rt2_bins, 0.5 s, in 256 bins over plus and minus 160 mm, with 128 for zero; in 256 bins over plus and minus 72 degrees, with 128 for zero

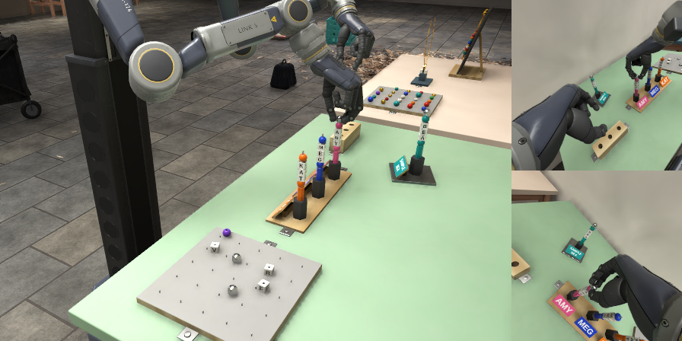R 520 77 148, 0 0 -100, 97 26 0, 9, tips 15 34 125, 24 58 126, 7 59 125, -10 40 66, -21 40 59. L 451 302 205, 1 -41 -91, -93 33 -15, 18, tips 15 -23 124, 15 -71 126, 6 -43 74, -10 -40 66, -21 -39 59. Base. Camera 824 -792 487, -45 76 -47, 86 51 0

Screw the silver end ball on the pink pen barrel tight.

0 128 128 128 128 128 126 255 130 144 120 126 121 125 127 122 124 128 128 126 128 128 127 128 128 128 128 128 128 207 128 128 128 128 128 128 128 128 128 128 128 128 128 128 128 128 128 128
